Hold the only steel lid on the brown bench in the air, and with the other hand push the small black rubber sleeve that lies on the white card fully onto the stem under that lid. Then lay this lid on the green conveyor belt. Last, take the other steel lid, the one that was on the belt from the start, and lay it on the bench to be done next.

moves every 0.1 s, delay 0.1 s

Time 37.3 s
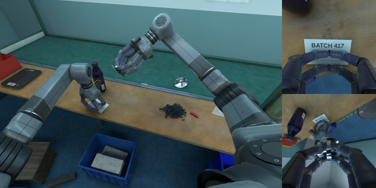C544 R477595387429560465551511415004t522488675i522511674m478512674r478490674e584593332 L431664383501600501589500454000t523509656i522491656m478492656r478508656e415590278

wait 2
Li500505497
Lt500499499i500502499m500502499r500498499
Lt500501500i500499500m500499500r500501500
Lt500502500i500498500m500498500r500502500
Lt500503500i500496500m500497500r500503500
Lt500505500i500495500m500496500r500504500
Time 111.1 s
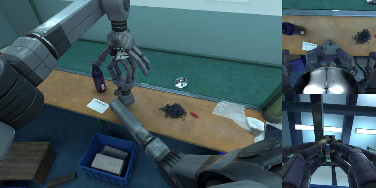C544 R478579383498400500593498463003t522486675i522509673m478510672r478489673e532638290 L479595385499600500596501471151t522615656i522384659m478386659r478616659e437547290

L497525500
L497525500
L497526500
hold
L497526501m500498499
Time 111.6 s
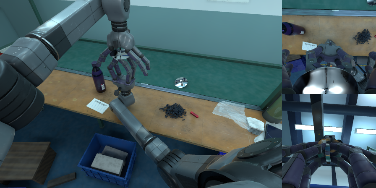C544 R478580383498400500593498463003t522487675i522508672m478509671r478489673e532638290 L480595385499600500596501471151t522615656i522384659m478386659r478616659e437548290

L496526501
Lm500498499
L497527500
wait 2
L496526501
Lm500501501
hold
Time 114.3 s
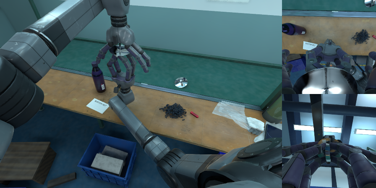C544 R479575383499400498593500463003t522486675i522508673m478509672r478489673e532638290 L480591385499600500596501471151t522615656i522384659m478384659r478616659e438545289

L498501500
L499498500
L499495500
L498494500
L498492499
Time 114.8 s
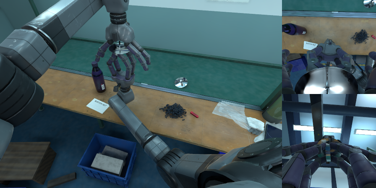C544 R479573382499400498593500463004t522486675i522509674m478510673r478489674e532638290 L479588385499600500596501471151t522615656i522384659m478384659r478616659e439544289

L498491497
L499492497
L499495498
hold
hold
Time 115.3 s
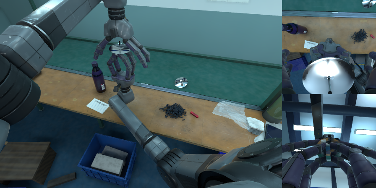C544 R479574382499400498593500463004t522486675i522509674m478510673r478490674e532638290 L479584384500600500596500471151t522615656i522384659m478384659r478616659e438542289

hold
hold
R501500499499500499500 L501502499
R502500499499500497500 L501504498
R502499499498500496500 L500505498
R502499499498500496500 L500505498
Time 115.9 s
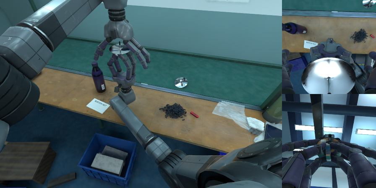C544 R479574382495400500593496463004t522486675i522509674m478510673r478490674e534639288 L479586383500600500596500471151t522615656i522384659m478384659r478616659e437543289

R502500499498500497500 L500505498
R501500499 L500505499
L500506500
L500506500
L500506500
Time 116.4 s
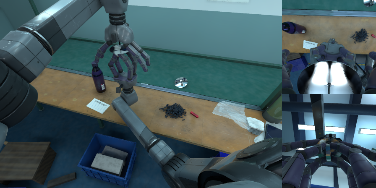C544 R479574382493400502593492463004t522486675i522509674m478510673r478490674e536640287 L479589383500600500596500471151t522615656i522384659m478384659r478616659e436545289

Rm500493498 L500508499
L500511499
L500513500
L500514500
L500516499
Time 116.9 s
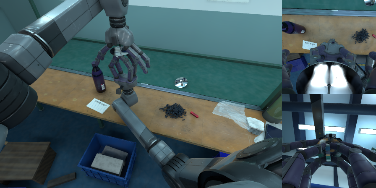C544 R480576382492400502593492463004t522486675i522509673m478510673r478489674e536640287 L479591383500600500596500471151t522615656i522384659m478384659r478616659e435546289

L500518499
L499520500
L499522500
R500486500501500500500 L499523500
hold
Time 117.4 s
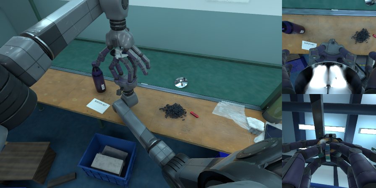C544 R480578382492400502593492463003t522486675i522508673m478509672r478489673e537640287 L479593383500600500596500471151t522615656i522384659m478384659r478616659e434547289

hold
L499520499
hold
hold
L498521500
L498522500
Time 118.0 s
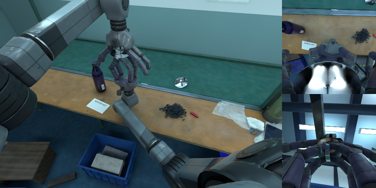C544 R480578382492400502593491463003t522486675i522508672m478509672r478489673e537640287 L480593383500600500596500471151t522615656i522384659m478384659r478616659e434547289

L498523500
L499524499
L499525499
L498525500
L497525500
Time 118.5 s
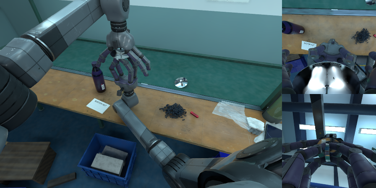C544 R480579382492400503593491463003t522486675i522508672m478508671r478488673e537640286 L480594383500600501596500471151t522615656i522384659m478384659r478616659e434548289

L497525499
L498525499
hold
hold
Ri500495499m500497500
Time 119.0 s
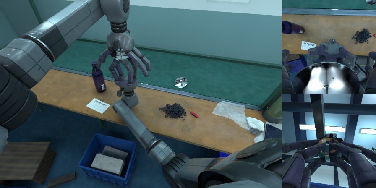C544 R480579382491400503593491463002t522486675i522507672m478508671r478488673e537640286 L480595383500600501596500471151t522615656i522384659m478384659r478616659e434548289

hold
hold
L497522500
L496520500
L496519500
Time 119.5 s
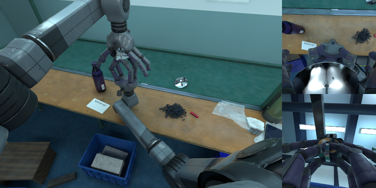C544 R479579382491400503593491463002t522486675i522507671m478508671r478489673e537640286 L480595383499600501596501471151t522615656i522384659m478384659r478616659e434548289

L496519500
hold
L497520500
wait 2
L496521498
L496521497
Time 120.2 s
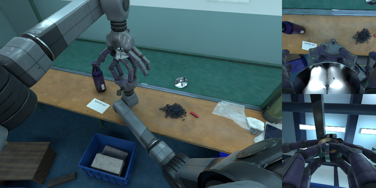C544 R479578382491400503593491463002t522486675i522507671m478508671r478489673e537640287 L479594383499600501596501471151t522615656i522384659m478384659r478616659e433548289

L496521497
hold
L497521501
L498521503
L498520504
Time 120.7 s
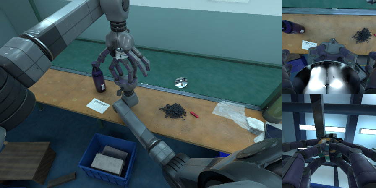C544 R479578382491400502593491463002t522486675i522507671m478508671r478489673e537640287 L479594383499600500596501471151t522615656i522384659m478384659r478616659e433548289

L498520504
hold
hold
L497521498
L496521497
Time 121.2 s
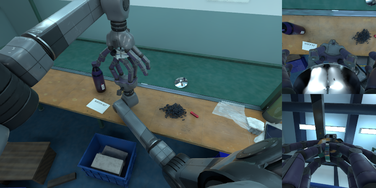C544 R479578382491400503593491463002t522486675i522507672m478508671r478489673e537640286 L480594384499600501596501471151t522615656i522384659m478384659r478616659e434547289

L496521496
L496520496
hold
hold
L498521501
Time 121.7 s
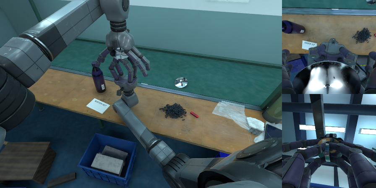C544 R479578382491400502593491463002t522486675i522507671m478508671r478489673e537640287 L479594382499600500596501471151t522615656i522384659m478384659r478616659e433548289

L498521503
L498521504
L498520503
L498520502
hold
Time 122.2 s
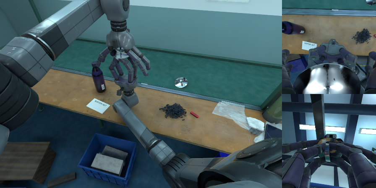C544 R479578382491400503593491463002t522486675i522507672m478508671r478489673e537640287 L479594384499600501596501471151t522615656i522384659m478384659r478616659e435547289

L497521499
L496521497
hold
hold
hold
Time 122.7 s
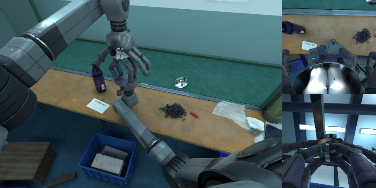C544 R479578382491400502593491463002t522486675i522507672m478508671r478489673e537640287 L479594383499600501596501471151t522615656i522384659m478384659r478616659e434548289

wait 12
L497522500
hold
hold
hold
hold
hold
hold
hold
hold
L496522497
L495522495500500501500
L495522499
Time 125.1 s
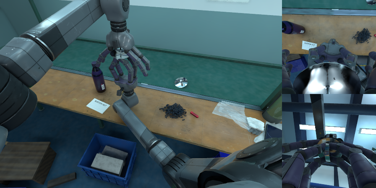C544 R479578382491400502593491463002t522486675i522507671m478508671r478489673e537640287 L479594383499600501596501471151t522615656i522384659m478384659r478616659e433548289

L496521504500499501500
L498521506500499501500
L498521506500500501500
L496521501500500502500
L494521497
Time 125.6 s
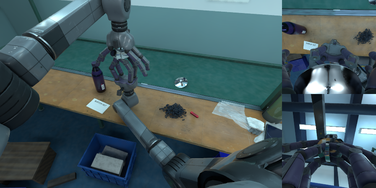C544 R479579382491400503593491463002t522486675i522507671m478508671r478489673e537640287 L479594384496600501596504471151t522615656i522384659m478384659r478616659e436547289

L494521495
L495521495
L497521499
L498521503
L499521505
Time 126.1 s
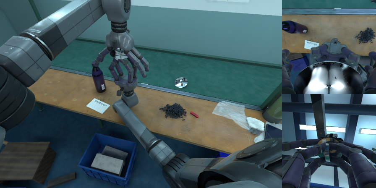C544 R479578382491400502593491463002t522486675i522507671m478508671r478489673e537640287 L478594383495600501596505471151t522615656i522384659m478384659r478616659e434547289

L499521505
L497521501
L496521497
L495521494
L495521494
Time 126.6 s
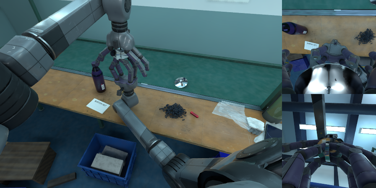C544 R479579382491400503593491463002t522486675i522507671m478508671r478489673e537640286 L478595384495600502596505471151t522615656i522384659m478384659r478616659e434547289

L497521499
L498521503
L499521505
L499521505
L497521501
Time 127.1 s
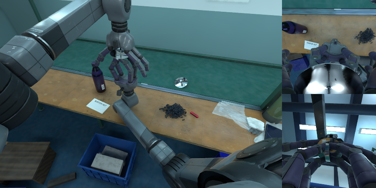C544 R479579382491400503593491463002t522486675i522507671m478508671r478489673e537640287 L478595384495600501596505471151t522615656i522384659m478384659r478616659e435547289

L495521497
L495521495
L495521495
L497521499
L498522503
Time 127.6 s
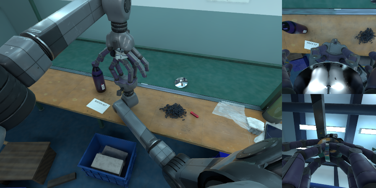C544 R479578382491400502593491463002t522486675i522507671m478508671r478489673e537640287 L478594383495600502596505471151t522615656i522384659m478384659r478616659e434547289

L499522505
L499521505
L497521501
L496521497
hold
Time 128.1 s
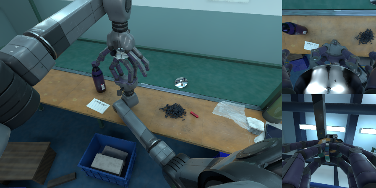C544 R479579382491400503593491463002t521486675i522507671m478508671r478489673e537640286 L478595384495600502596505471151t522615656i522384659m478384659r478616659e434547289

L496521499
hold
hold
L496521497
L496521495500500500500
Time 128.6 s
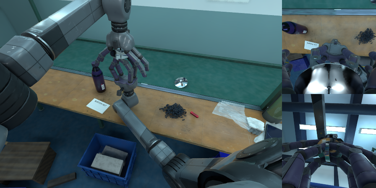C544 R479579382491400503593491463002t522486675i522507671m478508671r478489673e537640286 L478595384495600502596505471151t522615656i522384659m478384659r478616659e434547289

L497521498
L498521503
L499522506
L499521506
L497521501
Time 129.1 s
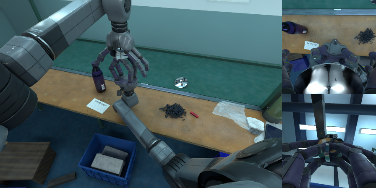C544 R479579382491400503593491463002t521486675i522507671m478508671r478489673e537640287 L478595384495600502596505471151t522615656i522384659m478384659r478616659e435547289

L495521496
L495521494
L496521494
L497522499
L498522503
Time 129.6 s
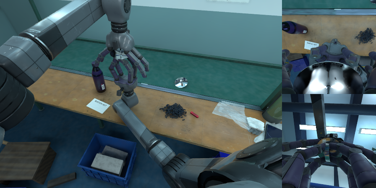C544 R479578382491400502593491463002t522486675i522507671m478508671r478489673e537640287 L478595383495600502596505471151t522615656i522384659m478384659r478616659e433547289

L499521505
L498521506
L497521501
R500481498 L496521496
L495521494
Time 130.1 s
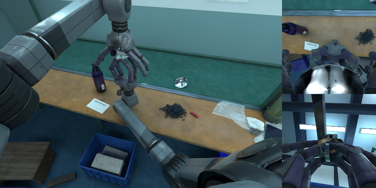C544 R479579382491400503593491463002t521486675i522507671m478508671r478489673e537640286 L478595384495600503596505471151t522615656i522384659m478384659r478616659e434547289

L495521494
L497522499
L499522504
L499522506
L498521505
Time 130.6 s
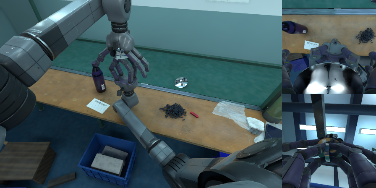C544 R479579382491400502593491463002t521486675i522507671m478508671r478489673e537640287 L478595383495600502596505471151t522615656i522384659m478384659r478616659e434547289

L497521501
L496521496
L495521494
L495521494
L496522499
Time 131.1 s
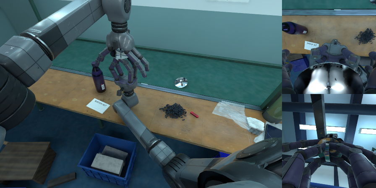C544 R479578382491400502593491463002t521486675i522507671m478508671r478489673e537640286 L478595383495600502596505471151t522615656i522384659m478384659r478616659e432547289

L498522503
L499522506
L499521506
L497521501
L496521496
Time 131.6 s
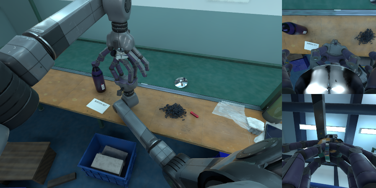C544 R480579382491400503593491463002t521486675i522507671m478508671r478489673e537640286 L478595384495600502596505471151t522615656i522384659m478384659r478616659e435547289

L495521494
L495522494
L497522499
L498522503
L499521505
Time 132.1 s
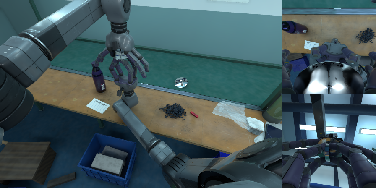C544 R479579382491400502593491463002t521486675i522507671m478508671r478489673e537640287 L478595383495600502596505471151t522615656i522384659m478384659r478616659e434547289

L499521506
L497521501
L496521496
L495521494
L495522494
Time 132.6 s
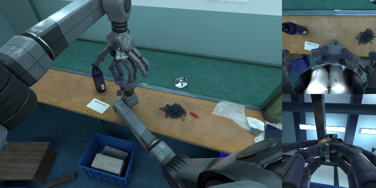C544 R479579382491400503593491463002t521486675i522507671m478508671r478489673e537640286 L478595383495600502596505471151t522615656i522384659m478384659r478616659e433547289

L496522499
L498522504
L499522506
L499521505
L497521501
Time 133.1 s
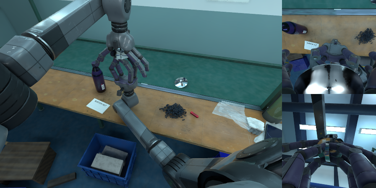C544 R479579382491400503593491463002t521486675i522507671m478508671r478489673e537640286 L478595384495600502596505471151t522615656i522384659m478384659r478616659e435547289

L496521496
L495522494
L495522494
L496522499
L498522503
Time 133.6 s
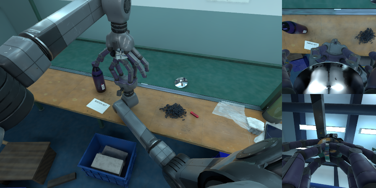C544 R479579382491400502593491463002t521486675i522507671m478508671r478489673e537640286 L478595383495600502596505471151t522615656i522384659m478384659r478616659e433547289

L499522506
L499521506
L497521501
L496521497
L496522497
